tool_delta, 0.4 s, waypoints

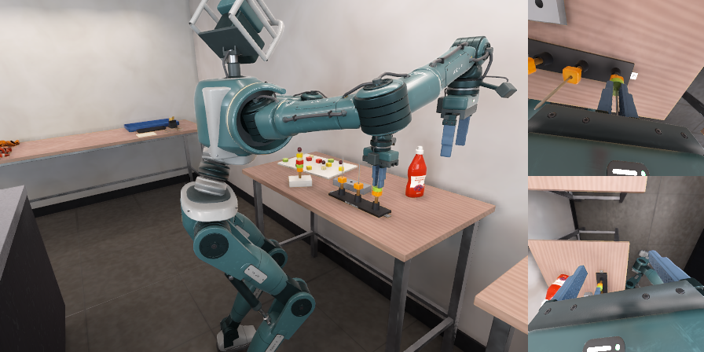R 444 211 723, 0 100 0, -69 0 -72, 110. L 374 412 1001, 0 100 -1, 52 -1 -85, 12. Base. Camera 518, -2 34 94, 100 6 0

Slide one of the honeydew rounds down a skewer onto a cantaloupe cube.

R501499501500500500500 L490500492501500500500 B500500500
